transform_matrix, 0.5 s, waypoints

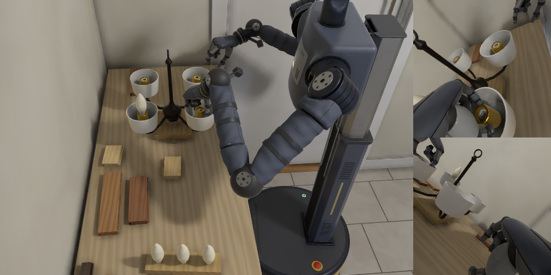R 393 -324 962, 47 24 -85, 76 38 53, 32, tips 15 14 124, 15 79 126, 6 44 74, -10 40 66, -21 39 60. L 435 27 999, 0 0 -100, -66 75 0, 22, tips 15 -21 124, 15 -72 125, 7 -45 65, -10 -42 58, -22 -41 53. Base. Camera 389 1093 1894, 2 -72 -69, -100 -3 0
right matrix: -0.446 0.759 0.474 0.393 0.895 0.378 0.238 -0.324 0.001 0.530 -0.848 0.962; gripper: 0.032; thumb: 0.015 0.014 0.124; index: 0.015 0.079 0.126; middle: 0.006 0.044 0.074; ring: -0.010 0.040 0.066; little: -0.021 0.039 0.060
left matrix: -0.747 -0.665 -0.002 0.435 -0.665 0.747 -0.002 0.027 0.003 0.000 -1.000 0.999; gripper: 0.022; thumb: 0.015 -0.021 0.124; index: 0.015 -0.072 0.125; middle: 0.007 -0.045 0.065; ring: -0.010 -0.042 0.058; little: -0.022 -0.041 0.053
base: 0.000 0.000 0.000

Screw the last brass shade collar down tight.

right matrix: -0.446 0.759 0.474 0.393 0.895 0.378 0.238 -0.325 0.001 0.530 -0.848 0.962; index: 0.015 0.079 0.125; middle: 0.006 0.044 0.075; little: -0.021 0.040 0.060
left matrix: -0.747 -0.665 -0.001 0.435 -0.665 0.747 -0.002 0.027 0.003 -0.001 -1.000 0.999; gripper: 0.003; thumb: 0.016 -0.037 0.121; index: 0.016 -0.057 0.122; middle: 0.007 -0.045 0.067; ring: -0.010 -0.042 0.060; little: -0.021 -0.041 0.055
